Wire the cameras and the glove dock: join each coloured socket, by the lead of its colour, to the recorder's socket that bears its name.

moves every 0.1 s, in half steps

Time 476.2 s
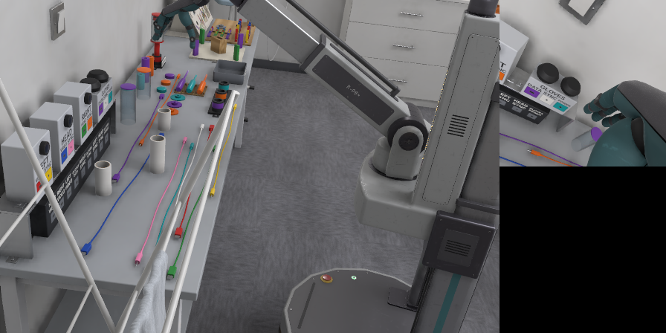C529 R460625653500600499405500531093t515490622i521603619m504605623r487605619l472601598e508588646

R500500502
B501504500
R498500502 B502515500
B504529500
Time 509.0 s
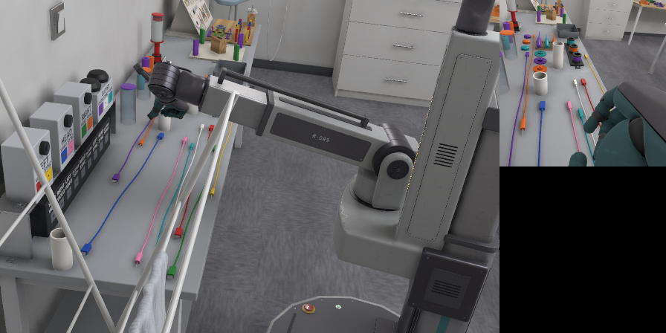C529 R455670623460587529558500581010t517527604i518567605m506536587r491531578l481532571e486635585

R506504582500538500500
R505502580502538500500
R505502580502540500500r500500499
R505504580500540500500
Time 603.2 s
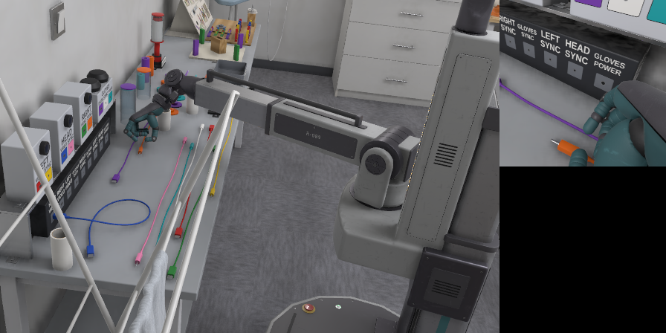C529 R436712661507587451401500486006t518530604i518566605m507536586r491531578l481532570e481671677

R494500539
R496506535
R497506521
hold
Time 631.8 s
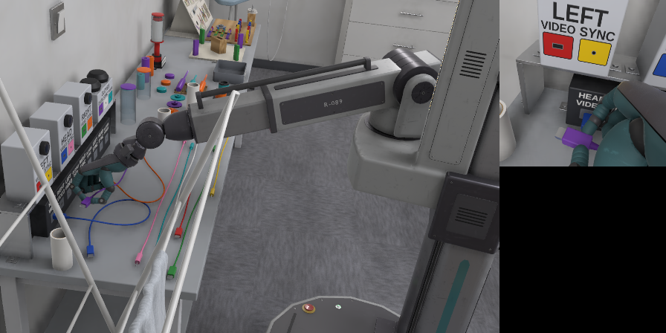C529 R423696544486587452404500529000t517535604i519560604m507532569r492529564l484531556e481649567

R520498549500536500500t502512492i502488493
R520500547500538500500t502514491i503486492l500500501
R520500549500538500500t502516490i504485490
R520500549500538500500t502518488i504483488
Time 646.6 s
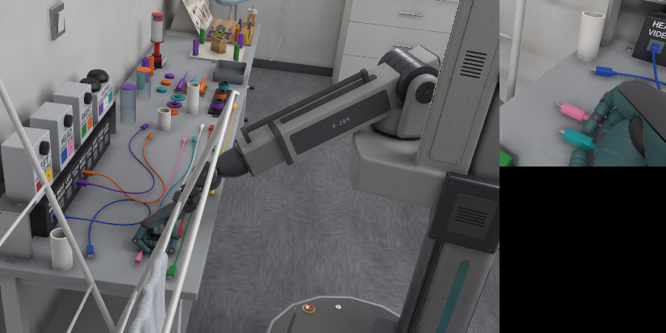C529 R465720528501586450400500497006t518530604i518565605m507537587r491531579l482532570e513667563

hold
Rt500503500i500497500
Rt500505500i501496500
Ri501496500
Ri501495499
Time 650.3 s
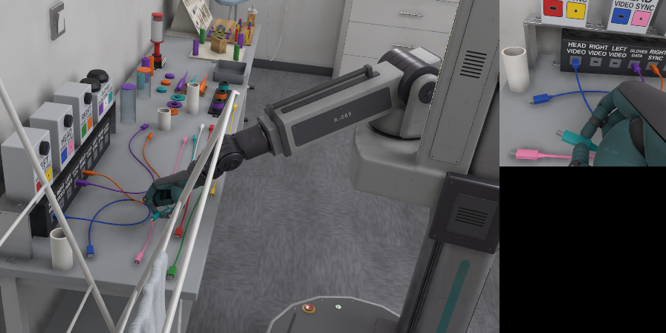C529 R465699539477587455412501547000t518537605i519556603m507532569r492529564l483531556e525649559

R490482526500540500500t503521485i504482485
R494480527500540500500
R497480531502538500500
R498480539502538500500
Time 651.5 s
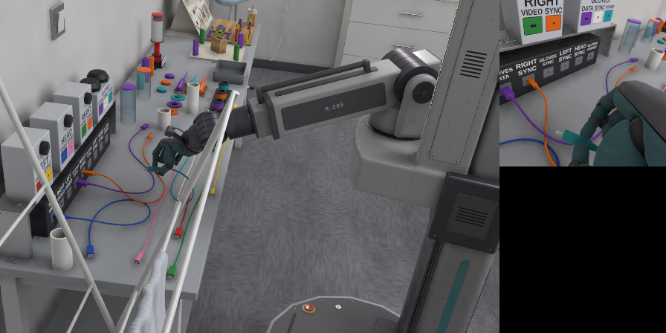C529 R456693586454587483467501594000t518537604i520556603m507532569r492529564l483531556e516644571

R465510605500520500500
R465510607502520500500
R465510607502522500500
R465510607502522500500
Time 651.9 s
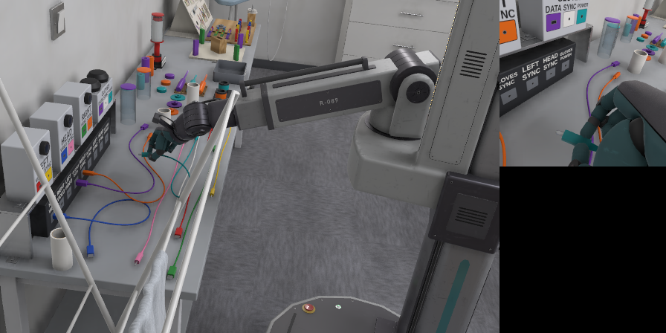C529 R449695608452587490482501598000t518537604i520556603m507532569r492529564l483531556e507646585

R463510606500520500500
R463512606500520500500
R465512607502520500500
R465510607502520500500
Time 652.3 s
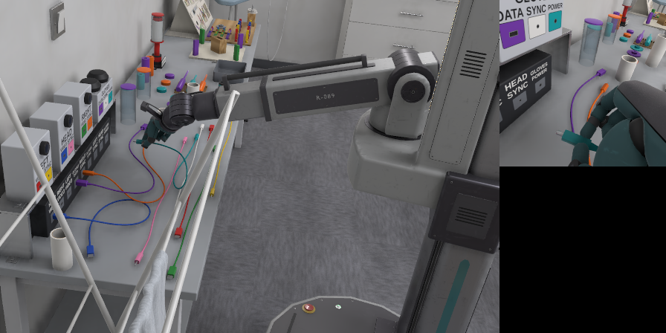C529 R442697631451587498496500600000t518537604i520556603m507532569r492529564l483531556e496648600

R463512606500520500500
R460514602500520500500
R458520590502518500500
R455526568502512500500
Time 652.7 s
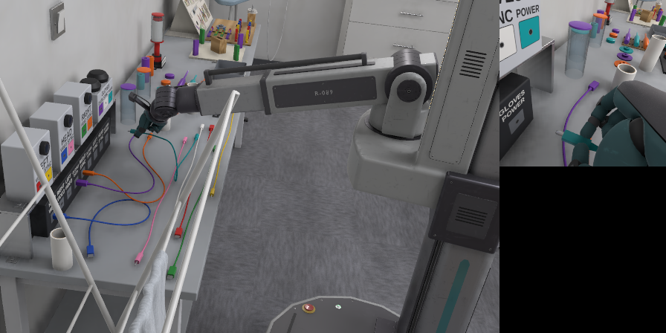C529 R434700651452588505509500600000t518537604i520556603m507532569r492529564l483531556e484651614

R451534547500508500500
R449538525
R451540512
R455536508t503519487i504483487
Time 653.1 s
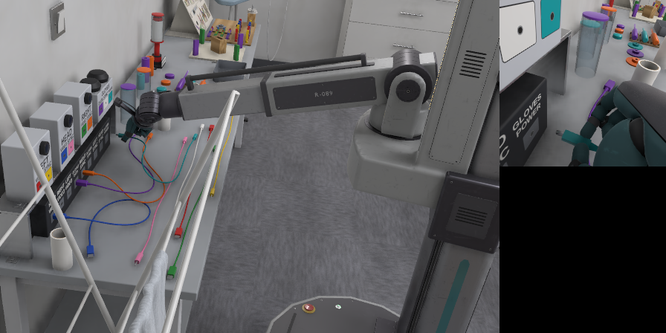C529 R423709656452588506512500599000t518537604i520556603m507532569r492529564l483531556e472658620

R468524505t502515491i502487491r499500498
R486512502t502510494i502491494l500500499
Rl500499500
R500500500l500500501
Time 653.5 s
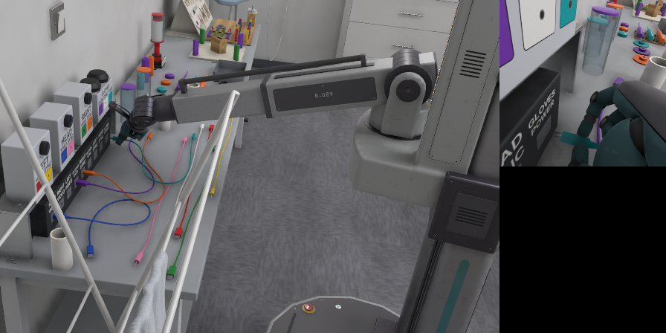C529 R420711656452587506512500599000t518536605i523556604m507532569r492529563l483531555e468661620

Ri498490493r500500499
hold
hold
hold
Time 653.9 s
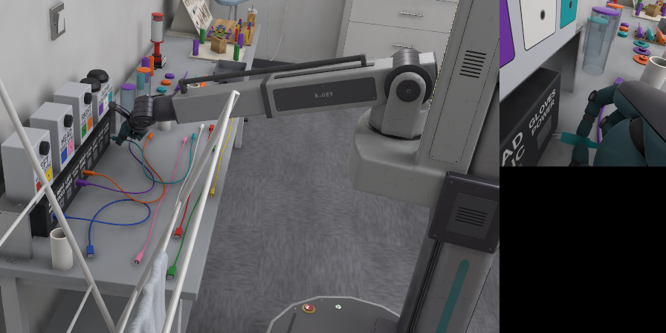C529 R420711656452587506512500599000t518536605i524556603m507532569r492529564l483531556e468661620

R502500500
hold
hold
Rt503511493
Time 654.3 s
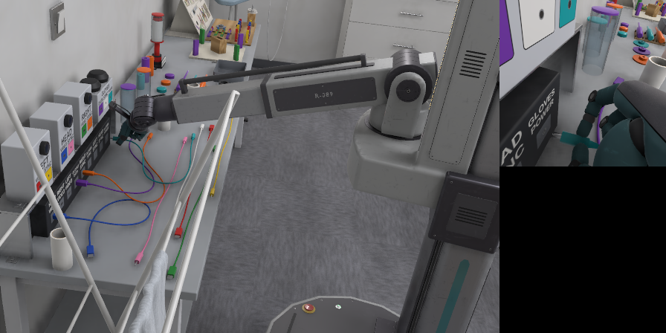C529 R420711656452587506512500599000t518536605i524556603m507532569r492529564l483531556e468661620

Rt503510493i497491494
Rt503509494i497492495
Rt502507495i496494496
hold
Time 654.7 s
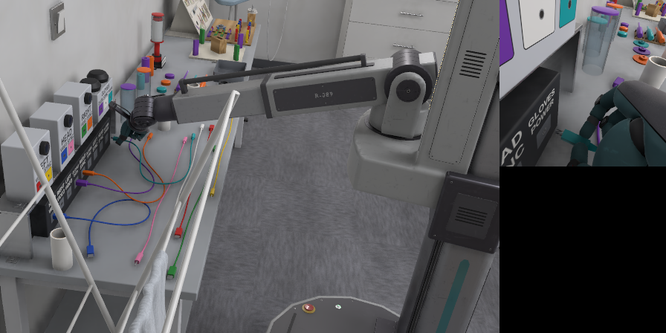C529 R420711656452587506512500599000t519536605i520557603m507532569r492529564l483531556e468661620

Rt501505496i500495497m500500501
Ri501496498r500501500l501500502
Rt499505497i500496498m500500503l501500503
Rt499504497r500501501
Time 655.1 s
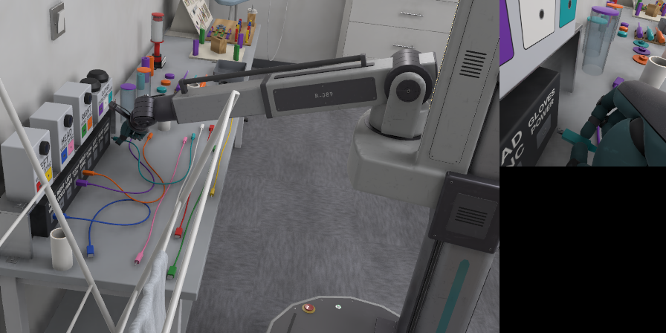C529 R420711656452587506512500599000t519537605i519557604m507532571r492529565l483531557e468661620

Rm500500503l501500503
Rm500501503r499500501l501500503
Rt500505497i501495497l500500503
Rt501507496i502493496m500500501r499500499l500500502
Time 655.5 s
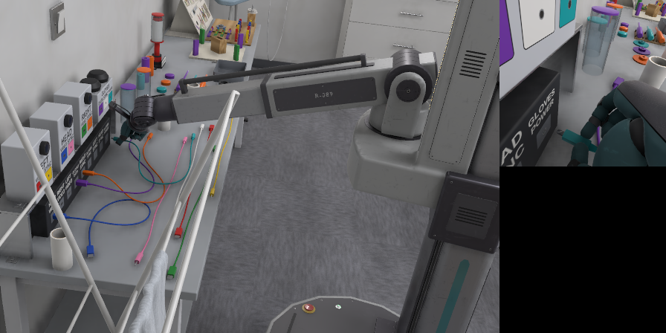C529 R420711656452587506512500599000t519537604i519557604m507533574r492529567l483531559e468661620

Ri502492496m500500498r500500497l501500500
Rt500508496m500500497r500500496l501500499
Rm500500497l501500498
hold
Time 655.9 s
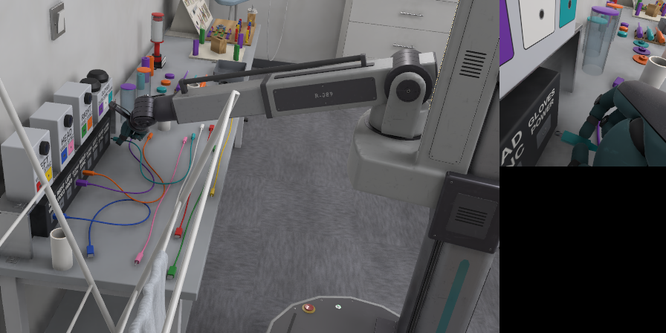C529 R420711656452587506512500599000t518536605i521556604m507533571r492529565l483531557e468661620

hold
hold
R492500501500494500500
R486500502500490500500
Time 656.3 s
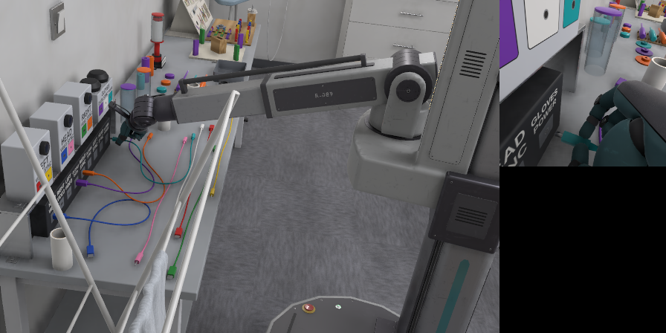C529 R420711656452587505510500599000t518536605i521556604m507533571r492529564l483531557e468661620

R486500502500492500500
R488500502500496500500
R490500502500498500500
R490500502
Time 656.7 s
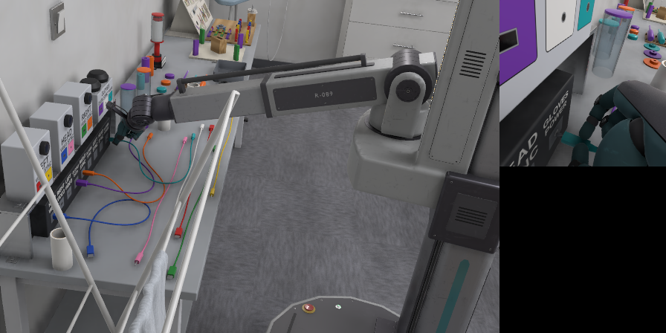C529 R417711656452588503506500600000t518537605i521556604m507533571r492529564l483531557e466662621

Rt502509495i500493495m500500499r500500498
Rt502509494i500492495
Rt502509495i500493496
R498500502t502510494i501492495
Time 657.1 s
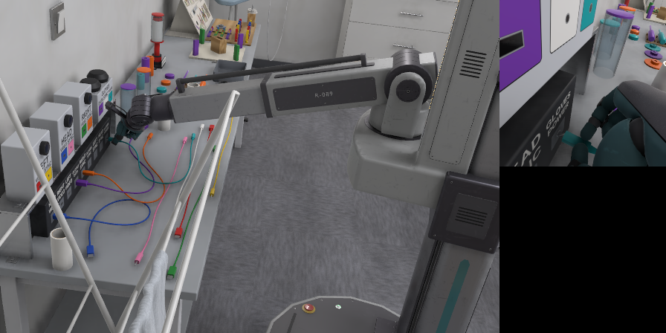C529 R416711656452587503506500600000t518536605i519556604m507533570r492529564l483531557e466662621

Rt501509495i501493496
hold
hold
R498500502500494498500t502510494i502492495
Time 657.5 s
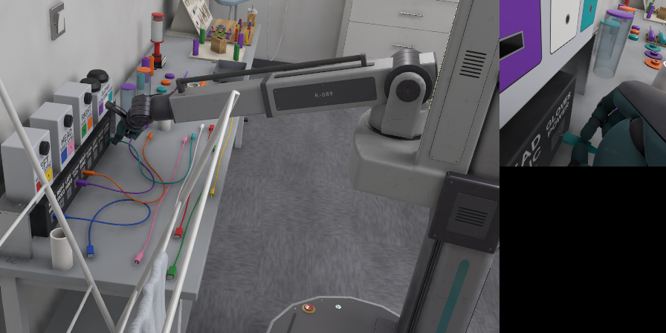C529 R416711656452588503506500600000t518536605i519556604m507533570r492529564l483531557e466661621

R497500505500490498500t502514491i503489493
R493500505500492498500t502516489i503487491
R490500504t502518487i503485489
R488500502500498500500t503521485i504483487
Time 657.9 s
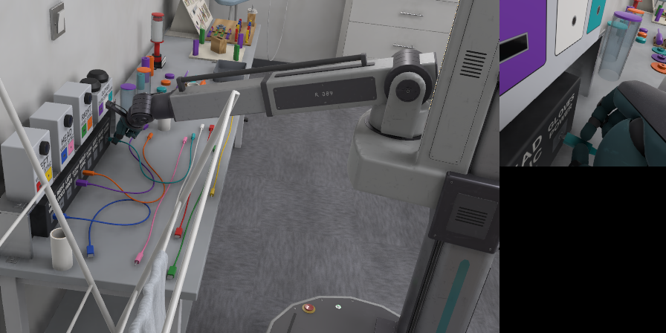C529 R416711657453588501501500600000t517536605i520555603m507533570r492529564l483531557e466661623

R486502500t504523482i505482485
R484502503t503519485i503486488
R486502502t503518487
Rt502517489i503487490
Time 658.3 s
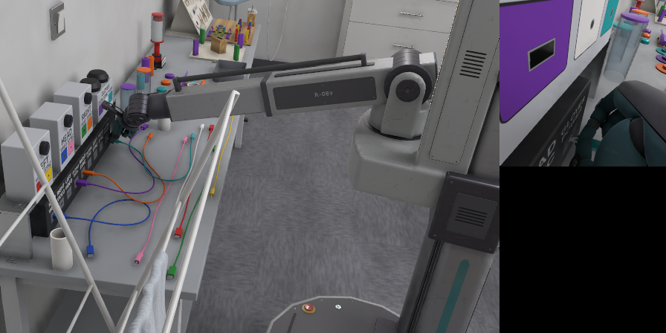C529 R413711656453588500500500600000t518542602i520551601m507533570r492529564l483531557e463661623

R498500502t502516490i503487490m500500501r499500499l501500502
Rt503517489i503486489m500500502r499500500
Rt503517488i503486488m500500503l501500503
Rt504518487i504485487m500500502l500500502
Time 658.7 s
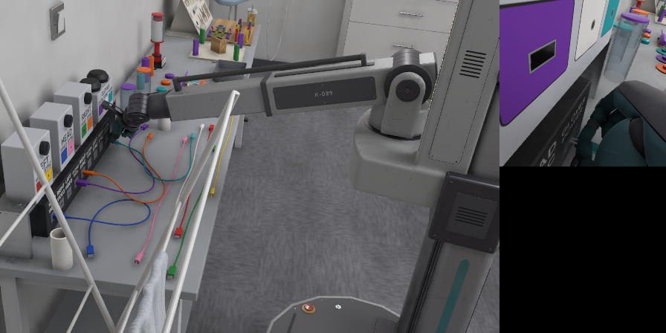C529 R413711657453588500500500600000t517543602i520551601m507533572r492529565l483531558e463661623

R508490501t503513490i503489490m500500503r500500501l500500502
R520478499t501502498i500501498m500502505r500500503l500500506
R532466499t500489502i499513503m500501508r500502510l500501510
R540462499t500485502i498516504m499503511r500502507l500501506
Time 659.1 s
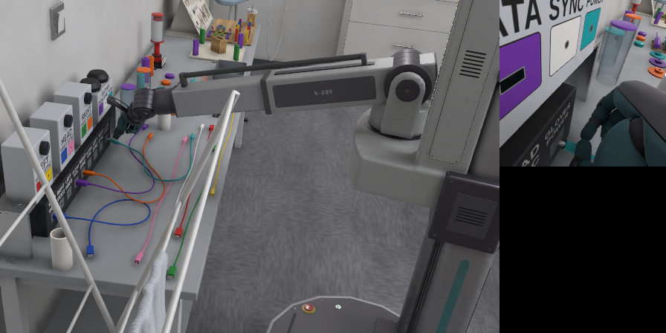C529 R418706656452588500500500600000t517538603i520558602m507534579r492530572l482531565e467658623

R545486501500494502500i498514504m499502509r499502505
R545522505499490504500t500494500i499506501m499502506r499501503l500501502
R537544506499488504500t500499500
R523546506500490502500r500500502l500501502
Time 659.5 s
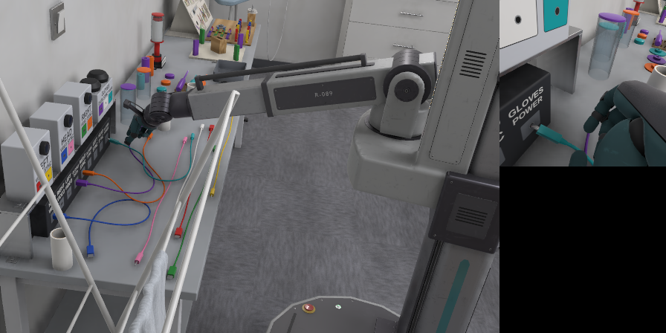C529 R426710657450587497493500600008t517529604i518567604m506536587r491531576l482532567e478659624

R511534504500494500500r500500502l500501502
hold
Rt500501500l500500503
hold
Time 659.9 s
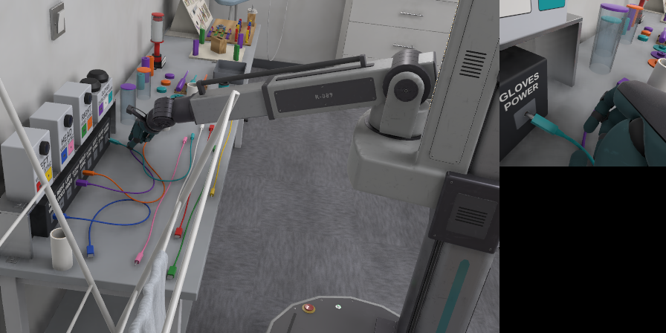C529 R427713657451587496492500600008t517529604i518567604m506536587r491531578l482533570e480663625

Rl500500501
Rl500500501
hold
R498500502
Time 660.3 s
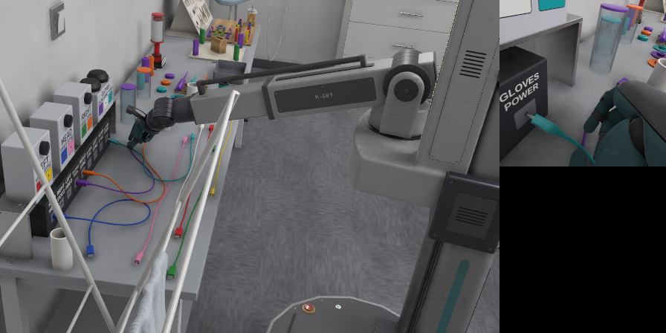C529 R427713657451587496492500600007t517530604i518567604m506536587r491531579l482532570e480663625

R488500510500506500500
R478500516500514500500
R475500518500516500500
R478500516500514500500
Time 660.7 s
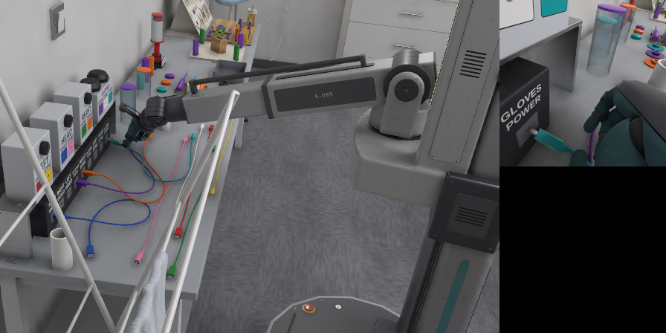C529 R423713660450587500501500600007t517530604i518567604m506536587r491531579l482532570e475663626

R488500510
hold
hold
hold
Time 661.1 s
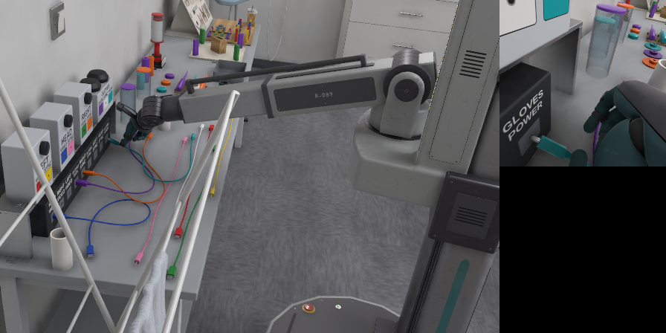C529 R422713661450587501503500600007t517530604i518567604m506536587r491531579l482532570e472663626

R486506500500498502500
R473514498500496502500
R471518497500496500500
R475518498500496500500
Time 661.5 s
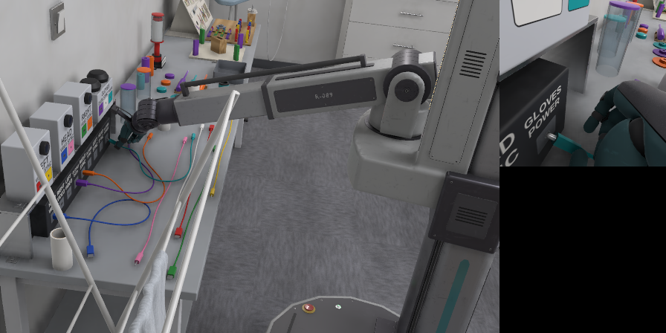C529 R417716660450587500500500600007t517530604i518567604m506536587r491531579l482532570e469666626

R484518501
R490518502
R494518501
R496516501
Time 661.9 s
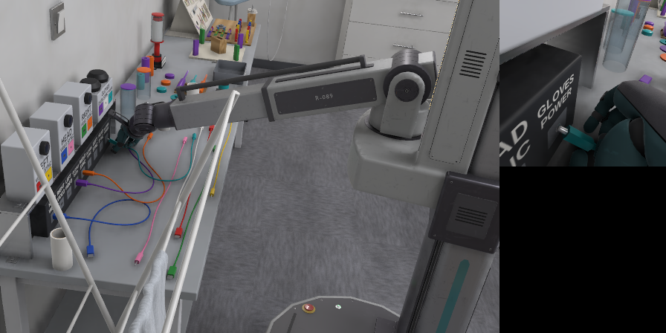C529 R415719660450586500500500600007t517530604i518567604m506536586r491531579l482532570e466669626

R498510500
hold
R498504502
Rr500500499
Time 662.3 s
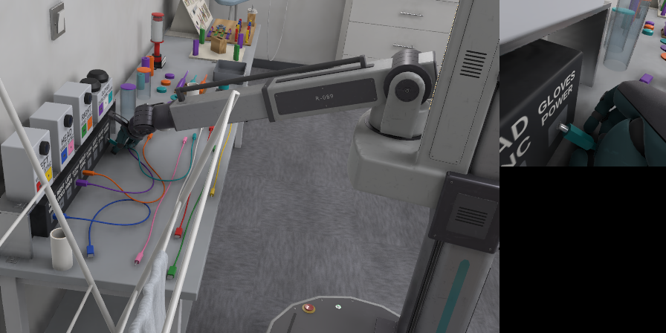C529 R415720660450586500499500600007t517530604i518567604m506536586r491531579l481532570e466670626

Ri500499500m501501501
Rr501500499
hold
Ri499500501
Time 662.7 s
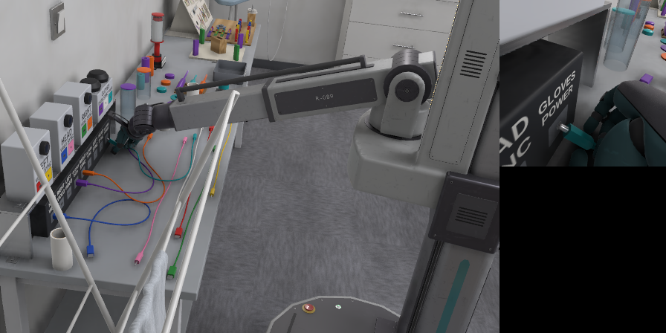C529 R415720660450587500499499600007t518530604i518566604m507537587r492532578l481532570e466670626

Rt500504500i500497500m499500500r500500499
Ri500496500
R500502500t500504500i501496500
Ri501496499
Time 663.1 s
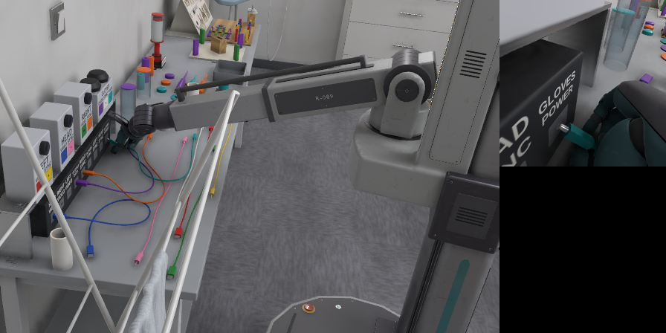C529 R415720660450587500499499600001t518533604i519562605m506536586r491532578l481532571e466670626

Rt500502500i501495499
Rt500497500i500495499
Ri500496499
Ri501496499
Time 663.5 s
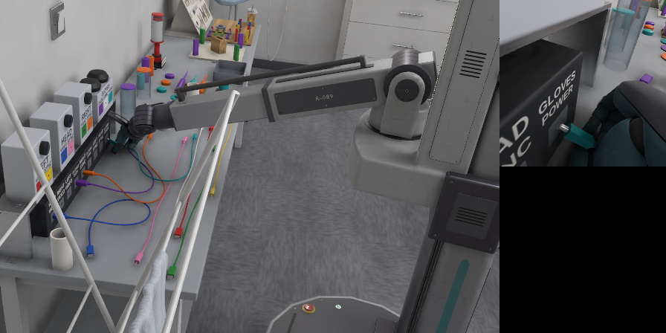C529 R415720660450587500499499600000t518532604i519557603m506536586r491532578l481532571e466670626

Ri501496499
Ri501496499
Ri500496499
Ri500496499
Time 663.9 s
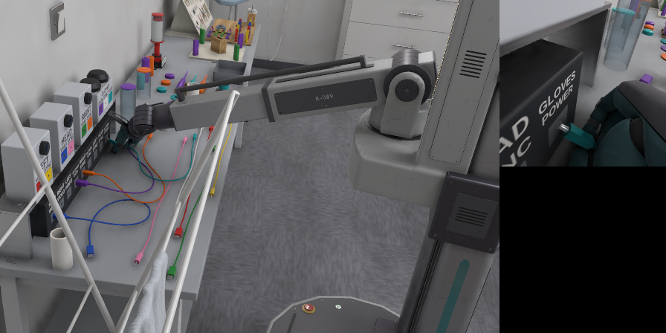C529 R415720660450587500499499600000t518531604i520553602m506536586r491532578l481532571e466670626

Rt500501499i500499499l501500500
Rt500507497i501495496m500499498r500499497l501500498
Rt501512495i502491493m500498496r500499496l502499496
Rt501513494i502489492m500498496r500499496
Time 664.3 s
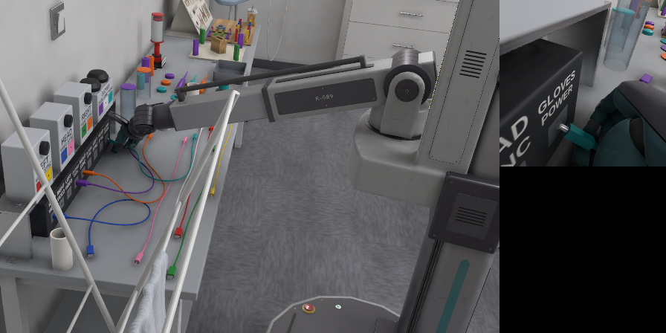C529 R415720660450587500499499600000t518535603i520550601m506535583r491531577l482532569e466670626

Rt501512494i502490493m501498496r500499496l502499496
Rt501512494i502491494m501499496r500499496l502499496
Rm501499496r500499496l501499496
Rt501511494i502491492m500499496r500499496l501499496
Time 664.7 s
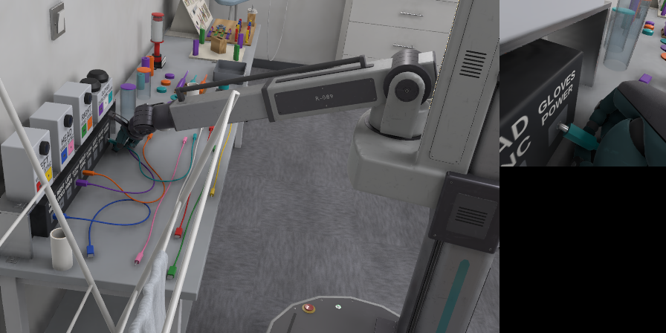C529 R415720660450587500499500600000t518540602i521548601m507533576r491530573l484530563e466670626

R498502502m500499496r500499496l501500496
Rm500499496r500499496
Rm500500496r500499496l500500498
Rr500499496l500500498
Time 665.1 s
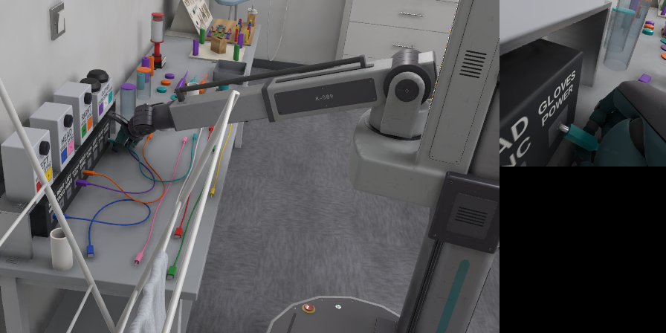C529 R415720660450586500500500600000t517540603i521548601m507532571r491529569l484530559e466670626

Rr500500496
Rm500500499r500500496l500501499
Rr500500496
Rr500500496
R500494500t502509495i502492493m500500501r500500498l500500502
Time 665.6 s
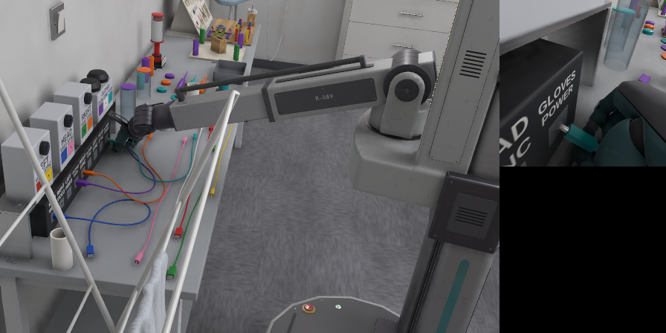C529 R415720660450586500500500600000t517540603i521548601m507532570r491529566l483531556e466670626

R500482500t501502498i500502499m500500505r500500503
R511474502t500494502i498513503m499502509r500501506l500500509
R529472501t499490502i497516504m499502510r500501506l499501512
R539476502500498500500r500501504
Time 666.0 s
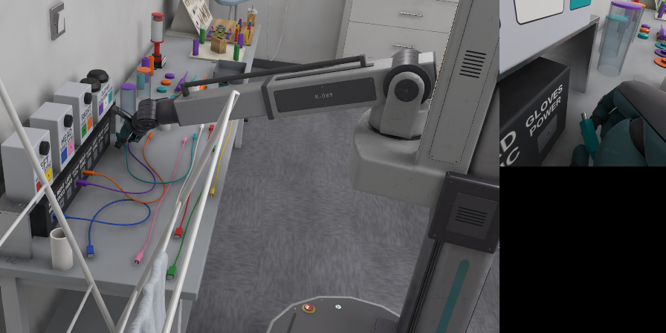C529 R419715660450586500499500600000t517533604i518561604m506534580r492530573l482531565e469666626

R539484502t500495500m500501503r500501503
R529490501m500501504r500501503
Rt501499499i500501500m500501503r500501503l501501502
R502500502500500498500m500502504r500501503l501501502
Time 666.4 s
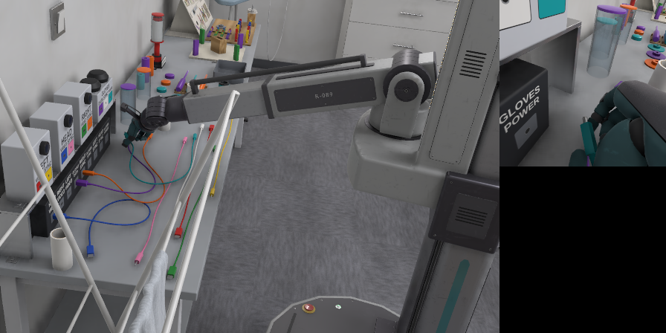C529 R423713660450586500499500600006t518529604i518565605m506535583r492531576l482532569e475663626

Rm500502505
Rm500502505
Rm500502505
hold
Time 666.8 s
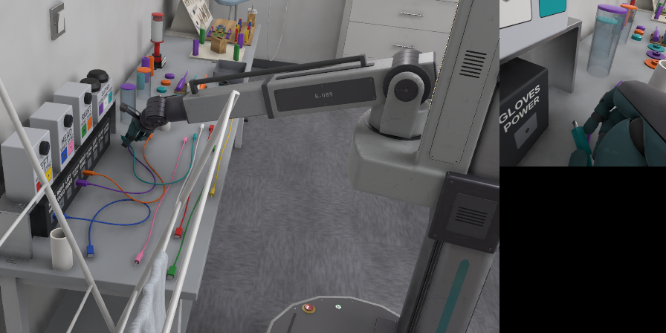C529 R423713660450587500499500600007t518529604i518566605m506537588r492532578l482532570e475663626

Rt500501500m499500500
Rm500499498
hold
hold
R502500498500506500500t499496500i499504500
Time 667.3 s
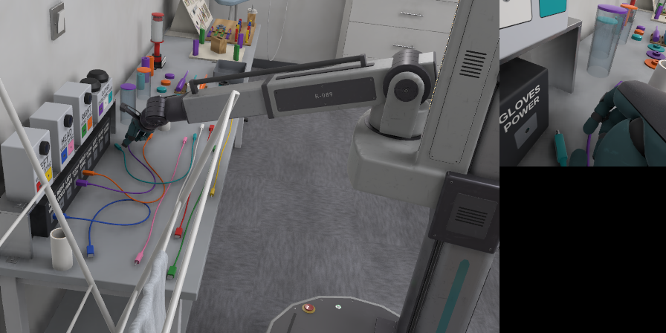C529 R423713660450587500499500600006t518530604i518566605m506536587r492532578l482532570e475663626

R503500495500514500500
R507500493500522500500
R509500490500526500500t500499500
R507500491500524500500
